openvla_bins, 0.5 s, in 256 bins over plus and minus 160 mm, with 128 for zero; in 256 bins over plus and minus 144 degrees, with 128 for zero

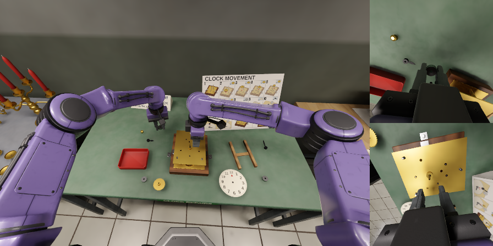R 48 75 656, 1 65 76, 6 -76 65, 34. L -129 20 794, 1 65 76, 98 -16 13, 23. Base. Head 0 50. Camera 696, 0 -64 -77

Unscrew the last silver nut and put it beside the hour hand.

121 151 157 128 128 128 93 112 147 158 128 134 135 0 128 128 128 128 128
